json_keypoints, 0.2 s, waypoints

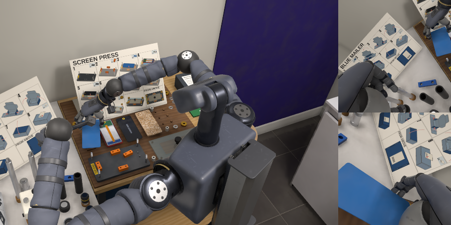R 600 31 96, 1 0 -100, 63 78 0, 69, tips 15 5 124, 24 89 125, 7 89 125, -10 42 56, -22 42 51. L 400 311 321, 0 0 -100, -97 25 0, 14, tips 15 -27 124, 15 -67 125, 6 -43 74, -10 -40 66, -21 -39 60. Base. Camera -383 739 1311, 46 -57 -68, -73 -67 7
{"right": {"points": [598.9, 31.4, 216.3, 572.4, -3.5, 96.1, 628.3, 65.5, 96.5], "thumb": [14.8, 5.4, 124.3], "index": [24.2, 88.9, 125.3], "middle": [6.7, 89.4, 125.0], "ring": [-10.4, 42.3, 55.9], "little": [-21.9, 41.6, 51.1]}, "left": {"points": [400.6, 310.9, 441.0, 383.8, 315.0, 321.1, 416.4, 306.5, 320.9], "thumb": [15.0, -26.6, 124.1], "index": [15.0, -67.3, 125.4], "middle": [5.9, -43.3, 73.7], "ring": [-10.1, -40.4, 66.0], "little": [-21.3, -38.8, 59.8]}, "base": [0.0, 0.0, 0.000]}

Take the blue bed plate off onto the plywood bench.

{"right": {"points": [627.5, 32.8, 198.6, 608.3, 2.4, 78.2, 643.8, 67.7, 79.0], "thumb": [15.8, 24.9, 123.1], "index": [23.5, 78.4, 125.1], "middle": [6.4, 79.7, 124.0], "ring": [-10.1, 42.2, 55.9], "little": [-21.5, 41.6, 51.1]}, "left": {"points": [400.9, 310.5, 440.9, 384.0, 314.6, 320.9, 416.6, 306.1, 320.8], "thumb": [15.2, -26.5, 124.2], "index": [14.8, -67.0, 125.4], "middle": [5.8, -43.2, 73.2], "little": [-20.5, -38.9, 59.3]}}
